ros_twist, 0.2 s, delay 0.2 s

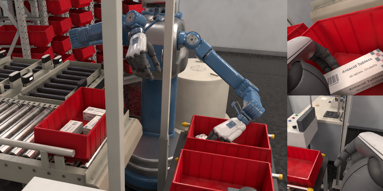R 827 173 419, 6 51 -86, 99 -12 -1, 51, tips 21 16 176, 21 116 178, 9 62 105, -14 57 94, -30 55 85. L 743 478 7, -1 -24 -97, -71 69 -17, 56, tips 22 -26 177, 34 -103 178, 9 -103 178, -15 -61 79, -31 -59 72. Camera 2142 467 926, -88 -23 -42, -26 97 1

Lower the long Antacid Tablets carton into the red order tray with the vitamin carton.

right_twist: {linear: {x: 0.000, y: -0.001, z: 0.000}, angular: {x: 0.00, y: 0.00, z: 0.00}}
right_gripper: {position: 0.051}
right_thumb: {thumb_x: 0.000, thumb_y: 0.000, thumb_z: 0.000}
right_index: {index_x: 0.000, index_y: 0.000, index_z: 0.000}
right_middle: {middle_x: 0.000, middle_y: 0.000, middle_z: 0.000}
right_ring: {ring_x: 0.000, ring_y: 0.000, ring_z: 0.000}
right_little: {little_x: 0.000, little_y: 0.000, little_z: 0.000}
left_twist: {linear: {x: 0.000, y: 0.001, z: 0.004}, angular: {x: 0.00, y: 0.00, z: 0.00}}
left_gripper: {position: 0.057}
left_thumb: {thumb_x: 0.000, thumb_y: 0.035, thumb_z: 0.003}
left_index: {index_x: 0.002, index_y: -0.018, index_z: 0.002}
left_middle: {middle_x: 0.000, middle_y: -0.018, middle_z: 0.002}
left_ring: {ring_x: 0.000, ring_y: 0.000, ring_z: 0.000}
left_little: {little_x: 0.000, little_y: 0.000, little_z: 0.000}
